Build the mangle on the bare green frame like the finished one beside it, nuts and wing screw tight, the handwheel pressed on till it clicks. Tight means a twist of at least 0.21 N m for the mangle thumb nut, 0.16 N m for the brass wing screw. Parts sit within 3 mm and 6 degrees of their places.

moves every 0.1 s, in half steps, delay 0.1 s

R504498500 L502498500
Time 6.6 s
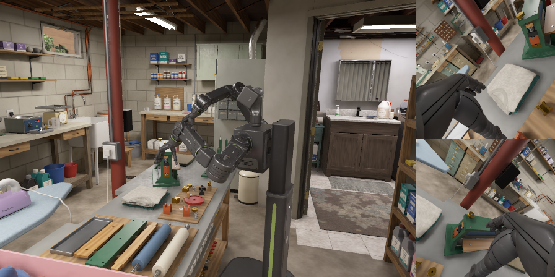C512 R470579674500600500412500547081t513490603i518589604m503590605r489590602l476588586e547521714 L451604596500600500588500453081t513510603i518411604m503410605r489410602l476412586e512590530

L485492506504504500500
L458486514510512499500e468496513
L429474526516518498500e443490524
R502500502 L406462534519522496500e426472532
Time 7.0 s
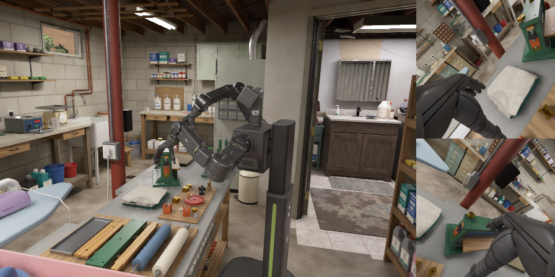C512 R470578674500600500412500547081t513490603i518589604m503590605r489590602l476588586e547521714 L448603596501600502587501451081t513510603i518411604m503410605r489410602l476412586e510590530

L391448542515522494500
L384436546509520491500
L397420537499510492500e412402565
L421406522487496495500e431394565
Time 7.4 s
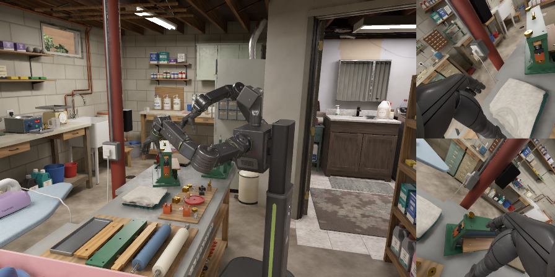C512 R470579674500600500412500547081t513490603i518589604m503590605r489590602l476588586e547521714 L429595604507599510580500440081t513510603i518411604m503410605r489410602l476412586e497583537

L460410494480486500500e467414541
L501430470483480506500e503450508
L531452455489480511500e534476480
L546468451493482513500e548492467
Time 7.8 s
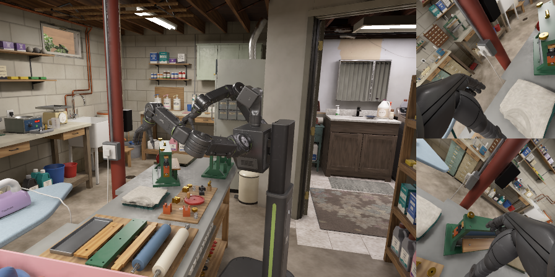C512 R470579674500600500412500547081t513490603i518589604m503590605r489590602l476588586e547521714 L423582603507600502584495445081t513510603i518411604m503410605r489410602l476412586e489569544

L548478451495484511500e554496464
L542486462497488510500e548500469
L529492477e532500479
hold
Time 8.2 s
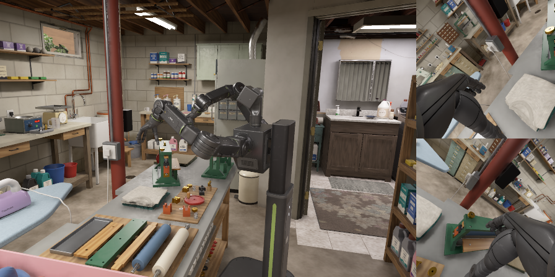C512 R470579674500600500412500547081t513490603i518589604m503590605r489590602l476588586e547521714 L429579595501600500588500452081t513510603i518411604m503410605r489410602l476412586e497569538

hold
hold
hold
hold
B498503500
